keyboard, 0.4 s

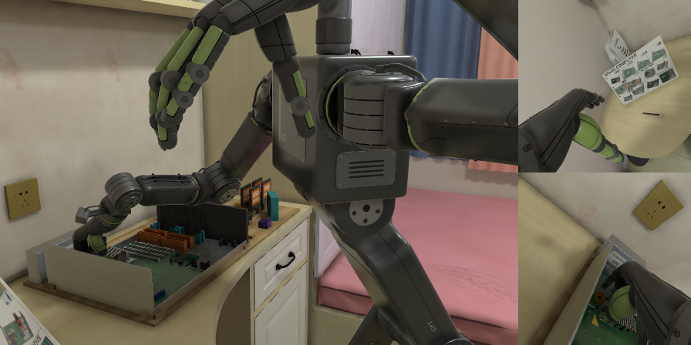R -393 473 967, 0 100 0, -89 0 45, 19, tips 12 22 125, 15 69 125, 6 43 74, -10 40 66, -21 39 59. L -17 56 374, -1 100 1, 97 0 24, 96, tips 15 12 123, 21 -106 124, 4 -106 125, -13 -107 122, -28 -104 102. Base. Camera 531, 0 25 97, 100 1 0

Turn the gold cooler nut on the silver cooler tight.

R> d19 s12 x2 L> a1 f1 s2
